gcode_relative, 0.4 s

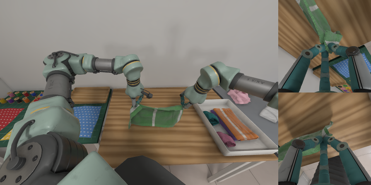R 563 96 1025, 17 23 -96, -33 -90 -28, 0, tips 0 -14 147, 5 2 149, -5 0 148. L 418 321 1026, 15 3 -99, -87 -47 -14, 2, tips 0 17 147, 4 -1 148, -6 -2 149. Base. Head 37 39. Camera 94 55 1441, 62 47 -63, 61 -80 0

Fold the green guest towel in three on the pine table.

T1 G91 G1 X26.6 Y1.3 Z18.0 A1.2 B-2.6 C1.9 S20.4
T2 G91 G1 X16.7 Y-0.9 Z18.7 A2.1 B1.2 C-7.3 S18.9
